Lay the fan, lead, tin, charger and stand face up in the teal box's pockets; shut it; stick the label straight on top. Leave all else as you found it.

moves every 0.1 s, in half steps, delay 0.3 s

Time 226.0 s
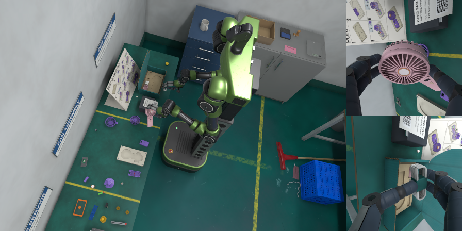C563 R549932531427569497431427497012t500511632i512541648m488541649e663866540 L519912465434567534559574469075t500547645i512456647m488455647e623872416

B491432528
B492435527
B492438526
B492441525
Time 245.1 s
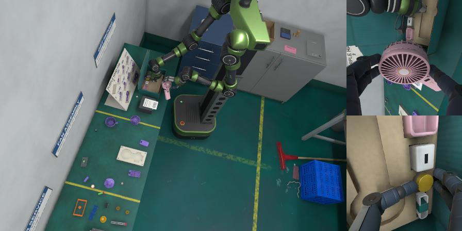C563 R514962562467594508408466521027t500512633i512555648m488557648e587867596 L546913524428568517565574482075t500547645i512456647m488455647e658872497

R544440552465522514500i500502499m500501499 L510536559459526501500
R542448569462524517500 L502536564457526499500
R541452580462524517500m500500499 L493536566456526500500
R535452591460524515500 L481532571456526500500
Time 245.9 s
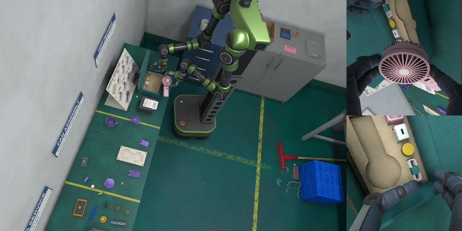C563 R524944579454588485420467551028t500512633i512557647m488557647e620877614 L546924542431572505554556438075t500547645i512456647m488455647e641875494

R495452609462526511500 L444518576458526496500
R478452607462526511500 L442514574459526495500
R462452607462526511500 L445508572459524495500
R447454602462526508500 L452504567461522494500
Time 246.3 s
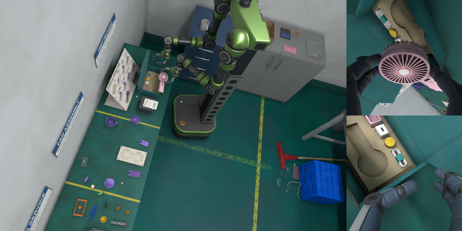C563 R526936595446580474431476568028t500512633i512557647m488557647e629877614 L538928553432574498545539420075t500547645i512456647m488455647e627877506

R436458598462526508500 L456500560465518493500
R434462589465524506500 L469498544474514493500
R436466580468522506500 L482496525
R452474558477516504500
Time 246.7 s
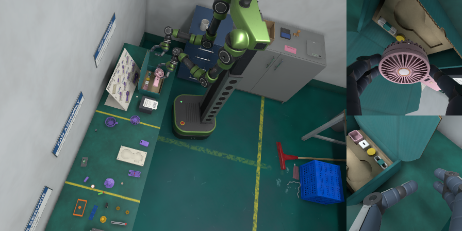C563 R518929611438571466442488580028t500512633i512557647m488557647e623877616 L530929564434575491535519408075t500547645i512456647m488455647e616875520

hold
hold
hold
hold
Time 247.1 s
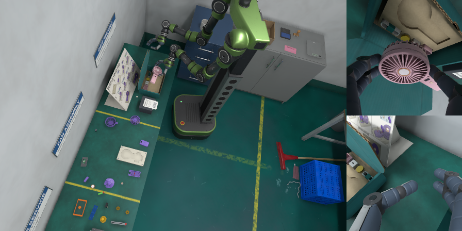C563 R509925622434564462450499586028t500512633i512557647m488557647e615876620 L527929568435575488532512406075t500547645i512456647m488455647e612873525

R500498500
hold
R502498499
hold
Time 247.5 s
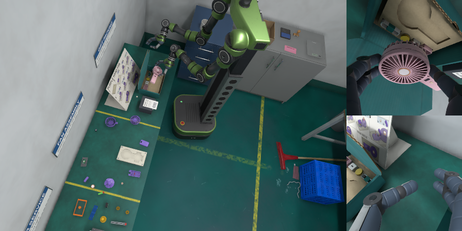C563 R509924623433564462450500587028t500512633i512557647m488557647e614876620 L527929567435575488532513406075t500547645i512456647m488455647e612873525

R503498495 L500500497
hold
hold
hold
L502518499500498487500
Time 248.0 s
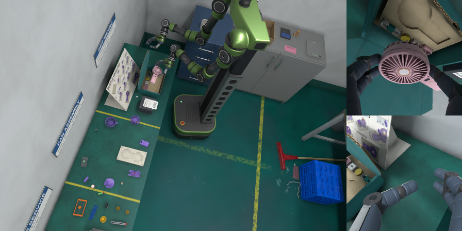C563 R509924623433564462450500587028t500512633i512557647m488557647e614876620 L527929567435575488532513406075t500547645i512456647m488455647e612873525

L502538499499498474500
L500556500502496462500
L501566502502496456500
L501572502501494455500
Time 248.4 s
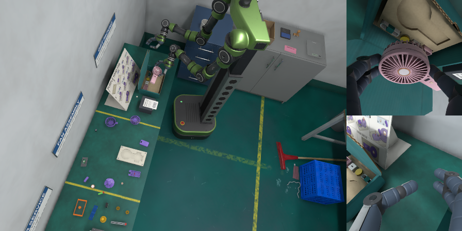C563 R509924622433564462450500587028t500512633i512557647m488557647e614876620 L527932567439578487533511406075t500547645i512456647m488455647e610872526

L501576502499496459500
L503574500498496470500
L504566499497498481500
L504546499
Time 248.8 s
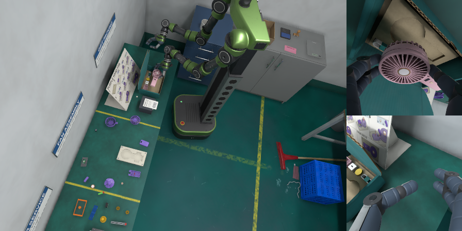C563 R509924622433564462450500587028t500512633i512557647m488557647e614876620 L527943568459590487537503407075t500547645i512456647m488455647e601868532

hold
hold
hold
hold
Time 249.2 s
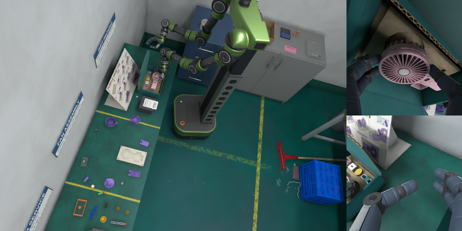C563 R509924622433564462450500587028t500512633i512557647m488557647e614876620 L527952568467593485538499408075t500547645i512456647m488455647e595864537

hold
L502500499
L502506499
L502510499
L502510499
L502508499
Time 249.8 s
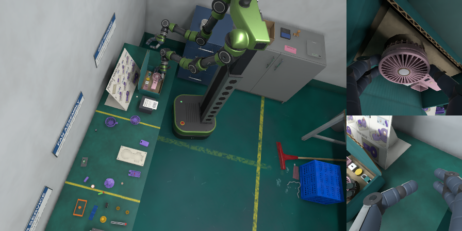C563 R509924622433564462450500587028t500512633i512557647m488557647e614876620 L527953568467593485538499408075t500547645i512456647m488455647e595864538

L501508502500498500500
L503508500
L503508500502500499500
L503508497504500499500
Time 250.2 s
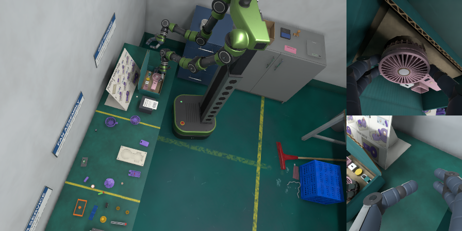C563 R509924622433564462450500587028t500512633i512557647m488557647e614876620 L527954568467593485538499408075t500547645i512456647m488455647e594863539

L502508496507500499500
L502508496509500498500
L502506496507500499500
hold
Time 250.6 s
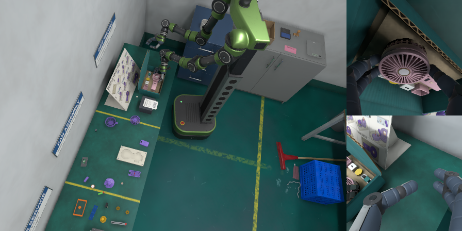C563 R509924622433564462450500587028t500512633i512557647m488557647e614876620 L527956568468594486539499408075t500547645i512456647m488455647e593863539

hold
hold
Lt500487500i500510499m500510499
Lt500495500i500504500m500504500
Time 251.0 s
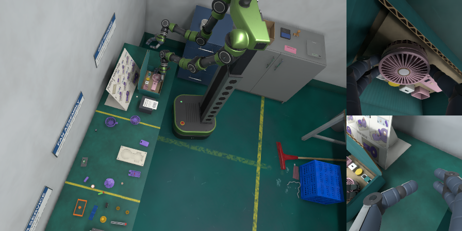C563 R509924622433564462450500587028t500512633i512557647m488557647e614876620 L527957568468594489539502408075t500547645i512456647m488455647e594863538

Lt500501500i500499500m500499500
Lt500502500i500498500m500498500
Lt500503500i500497500m500497500
Lt500504500i500496500m500496500
Lt500506500i500493500m500494500
hold
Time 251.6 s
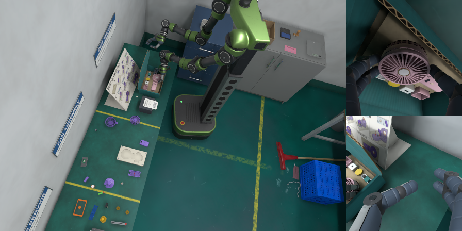C563 R509924622433564462450500587028t500512633i512557647m488557647e614876620 L527957568468594489539502408079t500549645i512454647m488453646e594863538

hold
Lt500501500i500499500m500499500
hold
hold
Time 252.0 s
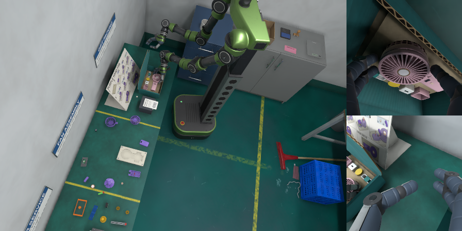C563 R509924622433564462450500587028t500512633i512557647m488557647e614876620 L527957568468594489539503408091t500555645i512447647m488447647e594863538

hold
L502496499
L502490499
L502480499
L502468499
L503454497
L503446497
L503456497
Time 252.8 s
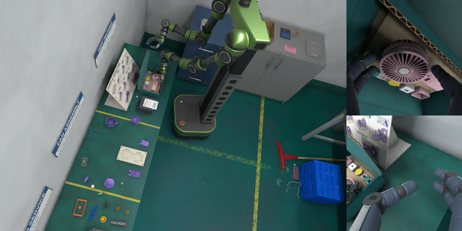C563 R509924622433564462450500587028t500512633i512557647m488557647e614876620 L527956568468594489539503408091t500555645i512447647m488447647e595864537

hold
L503488497
hold
hold
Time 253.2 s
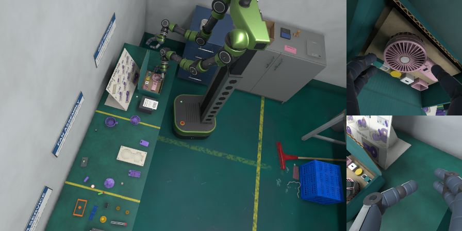C563 R509924622433564462450500587028t500512633i512557647m488557647e614876620 L527949568468594489539503408091t500555645i512447647m488447647e598866534

hold
R500500469t500487506i500498499m500497500 L500494494510496499500t500496500i500503500m500504500
R498502442t500461513i500490500m500488500 L498492491520490502500t500488500i500512500m500512500
R493504420t500464511i500489500m500488500 L496490485530482501500t500487500i500512500m500512500
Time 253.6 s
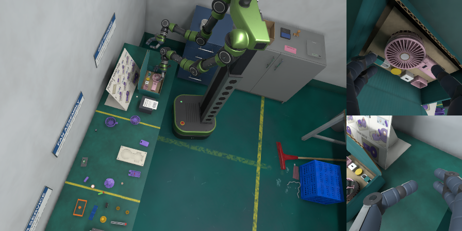C563 R509924622433564462450500587028t500512633i512557647m488557647e614876620 L527948568468594489539503408091t500555645i512447647m488447647e598867534

R487504419i500488500m500488500 L497490481535476502500t500488500i500512500m500512500
R490502441i500489500m500488500 L495490478540474501500t500488500i500512500m500512500
Ri500488500m500488500 L496490477543472501500t500488500i500512500m500512500
Ri500488500m500488500 L494490474544470500500t500489500i500512500m500512500
